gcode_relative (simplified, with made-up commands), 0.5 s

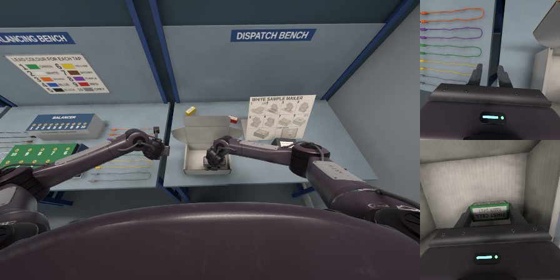R 431 -34 24, 21 0 -98, -2 -100 0, 75. L 478 256 132, 44 24 -87, 1 -97 -26, 34. Base. Camera 126 -1 791, 53 -2 -85, -3 -100 0

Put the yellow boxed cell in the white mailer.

T1 G91 G1 X0.0 Y0.2 Z-2.8 A-0.2 B0.2 C0.0 S86.7
T2 G91 G1 X-0.1 Y0.3 Z-0.1
